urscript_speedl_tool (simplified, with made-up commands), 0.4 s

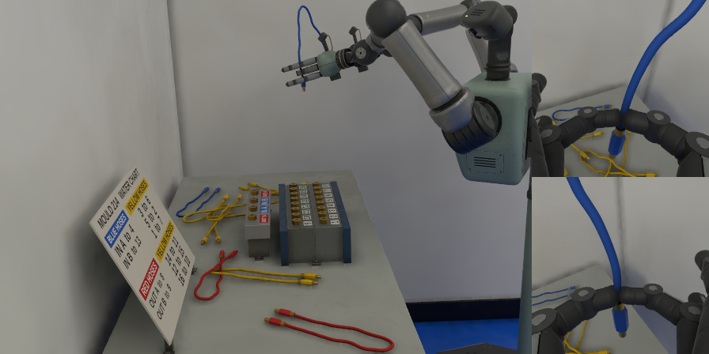R 206 293 2232, -83 28 49, 51 0 86, 0, tips 0 -10 130, 23 77 145, 0 6 130, -23 77 145. L 93 291 2039, -83 29 49, 51 0 86, 0, tips 0 11 129, 23 -77 146, 0 -6 131, -23 -77 145. Base. Camera 726, -2 30 95, 100 5 0

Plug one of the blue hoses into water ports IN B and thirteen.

right: speedl(in_tool([0.053, -0.001, 0.018, -0.01, 0.17, -0.01]), a=5)
right: rq_move(254)
right: set_thumb([0.000, 0.000, 0.000])
right: set_index([0.000, 0.000, 0.000])
right: set_middle([0.000, 0.000, 0.000])
right: set_ring([0.000, 0.000, 0.000])
left: speedl(in_tool([0.052, -0.009, 0.016, 0.00, 0.17, 0.00]), a=5)
left: rq_move(255)
left: set_thumb([0.000, -0.002, -0.001])
left: set_index([0.000, 0.000, -0.001])
left: set_middle([0.000, 0.003, -0.002])
left: set_ring([0.000, 0.000, 0.000])
set_base([0.000, 0.000, 0.000])
